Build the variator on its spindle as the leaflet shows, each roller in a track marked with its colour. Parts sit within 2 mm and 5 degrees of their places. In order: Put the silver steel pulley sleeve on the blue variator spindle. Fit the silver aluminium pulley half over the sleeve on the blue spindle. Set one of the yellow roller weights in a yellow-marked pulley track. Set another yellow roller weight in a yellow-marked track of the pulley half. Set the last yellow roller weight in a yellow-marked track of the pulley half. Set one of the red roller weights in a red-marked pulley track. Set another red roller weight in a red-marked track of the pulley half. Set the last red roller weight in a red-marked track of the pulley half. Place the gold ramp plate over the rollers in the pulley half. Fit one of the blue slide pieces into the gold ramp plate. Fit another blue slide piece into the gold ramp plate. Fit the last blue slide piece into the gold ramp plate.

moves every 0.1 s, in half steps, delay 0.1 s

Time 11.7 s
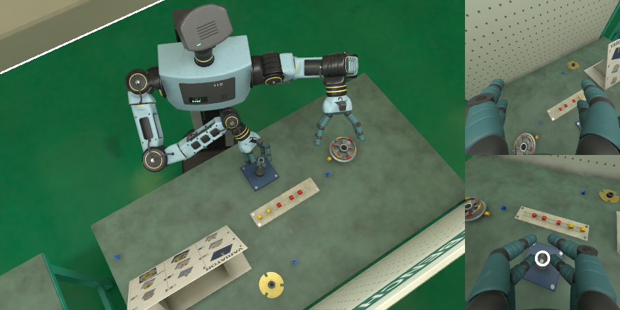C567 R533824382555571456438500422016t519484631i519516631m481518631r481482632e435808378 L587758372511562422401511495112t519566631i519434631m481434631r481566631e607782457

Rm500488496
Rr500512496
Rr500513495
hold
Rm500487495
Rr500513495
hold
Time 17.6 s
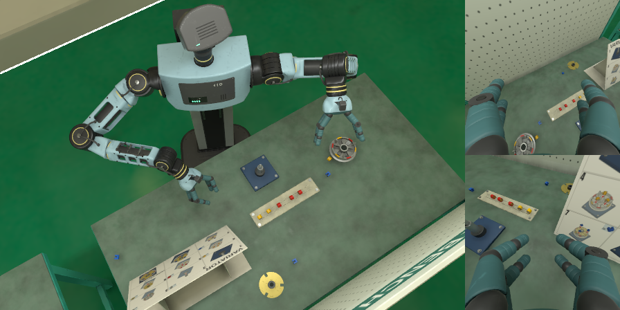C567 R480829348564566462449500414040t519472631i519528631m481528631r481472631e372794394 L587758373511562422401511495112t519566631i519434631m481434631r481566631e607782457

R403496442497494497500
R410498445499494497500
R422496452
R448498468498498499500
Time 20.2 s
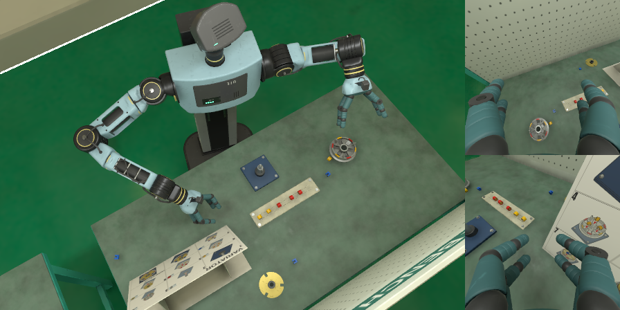C567 R490829332573564477470500405040t519472631i519528631m481528631r481472631e384787384 L610758393524562425403511478112t519566631i519434631m481434631r481566631e615782480

B504523565
B504520556
B503516544
B502510529
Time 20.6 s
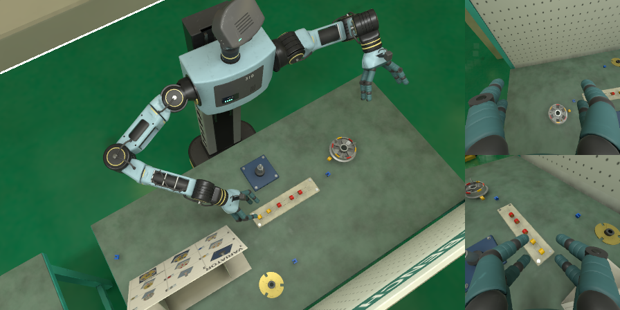C567 R525829337576564491489500401040t519472631i519528631m481528631r481472631e411787367 L631758420538562431409511460112t519566631i519434631m481434631r481566631e619782506

B500504513
hold
hold
hold
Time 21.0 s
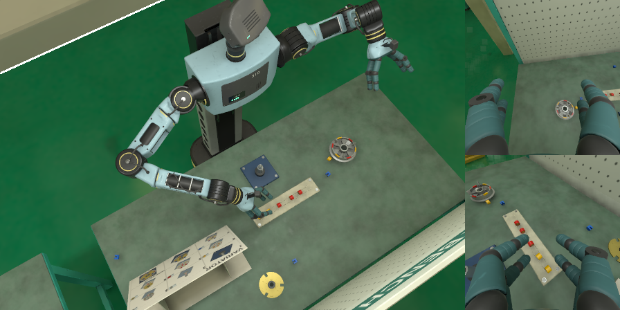C567 R534829339576564495494500400040t519472631i519528631m481528631r481472631e418787364 L635758428542562433411511455112t519566631i519434631m481434631r481566631e619782513

hold
hold
hold
hold
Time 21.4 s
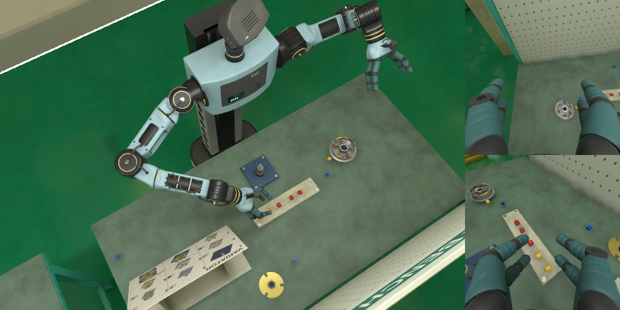C567 R534829339576564495494500400040t519472631i519528631m481528631r481472631e418787364 L635758428542562433411511455112t519566631i519434631m481434631r481566631e619782513

hold
hold
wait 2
L494500498497502501500
L487500490493504508500
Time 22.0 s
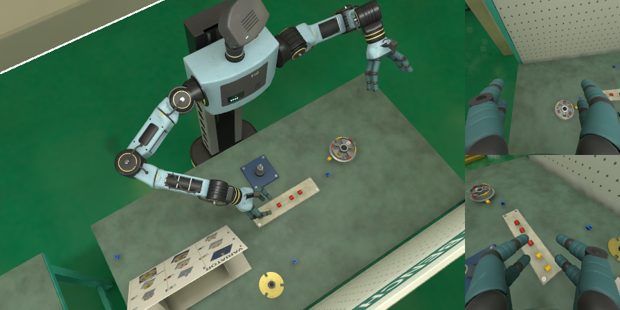C567 R534829339576564495494500400040t519472631i519528631m481528631r481472631e418787364 L635758428542562433411511455112t519566631i519434631m481434631r481566631e619782513

L473502476484510519500
L458502460477514532500
L440498446466520547500
L421490438458524563500
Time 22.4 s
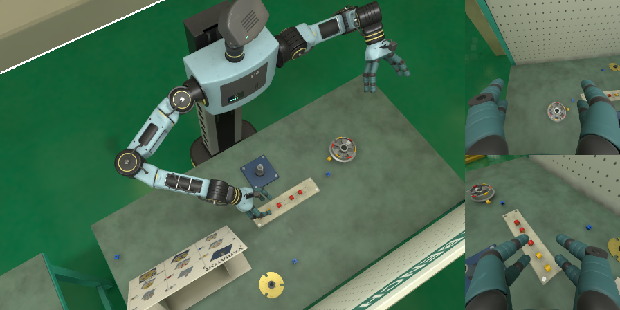C567 R533829339577564495494500400040t519472631i519528631m481528631r481472631e418787364 L632758424534560427409500458112t519566631i519434631m481434631r481566631e619783513

L405474436448528582500
L393454438442530602500
L390430447438532624500
L399402462438534645500
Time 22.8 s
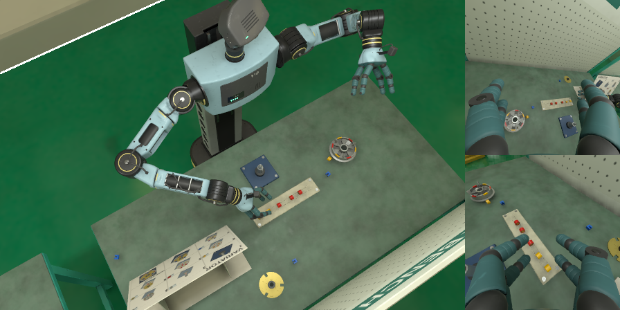C567 R534829339576564495494500400040t519472631i519528631m481528631r481472631e418787364 L617755413500546411414454477112t519566631i519434631m481434631r481566631e619787512

L424374480438538667500e492554488
L466354499442540688500e490554487
L525350514447544707500e488560482
L588366522454548723500e487562478
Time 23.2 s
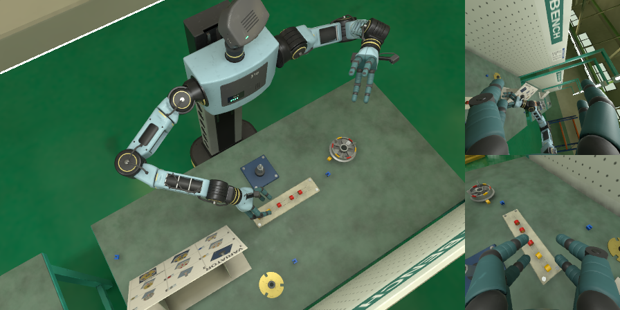C567 R533829339576564495494500400040t519472631i519528631m481528631r481472631e418788364 L602735408462494408483402514112t519566631i519434631m481434631r481566631e618794511

L643406520461550732500
L673458509466550730500
L665510491472546717500
L627550473479538694500e495546453
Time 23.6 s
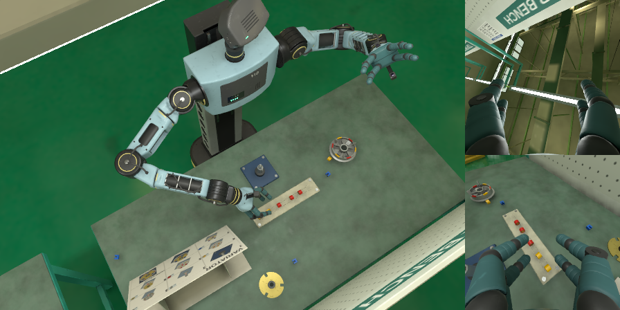C567 R534829339576564495494500400040t519472631i519528631m481528631r481472631e418787364 L621716411489435425590462520112t519566631i519434631m481434631r481566631e616803507

L577584458489530674500
L530614445502524658500
L498642441516518642500
L482666448530508630500
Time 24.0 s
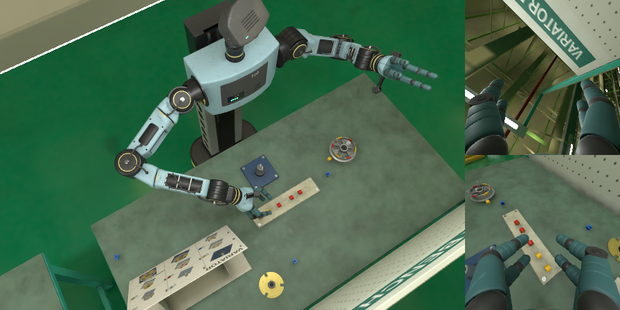C567 R534829339576564495494500400040t519472631i519528631m481528631r481472631e418787364 L639727405542446427579561500112t519566631i519434631m481434631r481566631e615810500

L483696463543496625500e516488472
L494734483549490640500e516480487
L498750499546486654500e514476503
L493736517538480659500e510478513
